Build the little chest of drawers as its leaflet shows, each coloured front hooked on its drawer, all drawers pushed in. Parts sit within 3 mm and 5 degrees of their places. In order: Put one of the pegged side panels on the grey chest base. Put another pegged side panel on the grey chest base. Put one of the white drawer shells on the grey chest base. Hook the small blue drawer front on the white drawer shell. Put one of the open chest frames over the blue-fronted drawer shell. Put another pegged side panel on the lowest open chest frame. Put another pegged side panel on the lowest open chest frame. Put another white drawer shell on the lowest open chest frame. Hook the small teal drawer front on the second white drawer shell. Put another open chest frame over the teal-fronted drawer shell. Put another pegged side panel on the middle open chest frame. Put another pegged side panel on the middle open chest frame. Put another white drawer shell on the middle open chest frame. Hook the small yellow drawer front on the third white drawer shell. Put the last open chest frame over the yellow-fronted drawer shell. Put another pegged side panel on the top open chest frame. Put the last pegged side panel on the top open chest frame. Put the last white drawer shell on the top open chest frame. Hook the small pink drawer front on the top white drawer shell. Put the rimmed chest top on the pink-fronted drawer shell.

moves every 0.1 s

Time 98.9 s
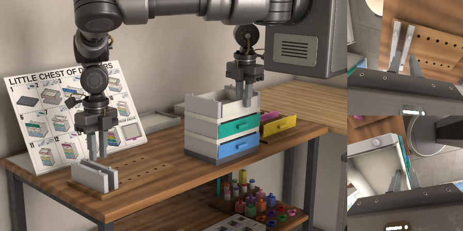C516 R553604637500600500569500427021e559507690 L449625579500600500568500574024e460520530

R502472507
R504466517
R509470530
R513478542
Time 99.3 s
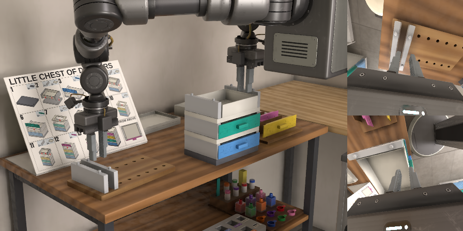C516 R554593642500600500569500427021e565497696 L449625579500600500568500574024e460520530

R518489549
R522496552
R526505548500499499500e541502540
R527515543
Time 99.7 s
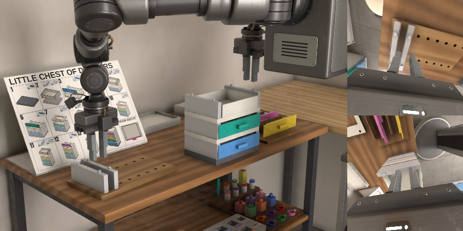C516 R562590662500600500569500428021e580495713 L449625579500600500568500574024e460520530

R528525538
R529532535
R530535532
R532536529
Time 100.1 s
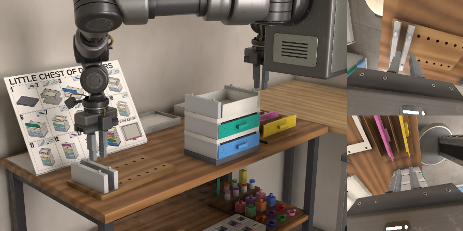C516 R573602676500600500569499428021e594505726 L449625579500600500568500574024e460520530

R533536526
R535536524
R534535522e541530517
R531532519 Le501502499
